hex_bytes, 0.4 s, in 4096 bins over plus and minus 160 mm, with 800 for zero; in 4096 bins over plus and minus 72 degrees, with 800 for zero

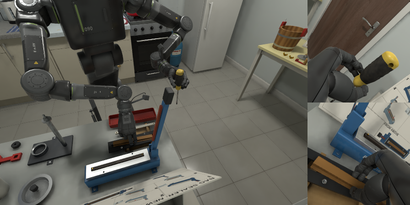R -107 621 426, 1 100 -6, 19 -6 -98, 17, tips 15 31 125, 24 62 125, 6 64 126, -10 43 56, -22 42 51. L 109 422 576, -4 20 -98, -100 0 4, 20, tips 16 -29 124, 24 -63 125, 7 -65 125, -10 -43 56, -22 -42 51. Base. Camera 659, -1 68 74, 100 1 0

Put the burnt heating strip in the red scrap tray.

7F7826622800800800B088007BD80380084580E7FE8358048027E28508077E3842800800800800800800F0D800800800800800800800800800800800800800800800800800800
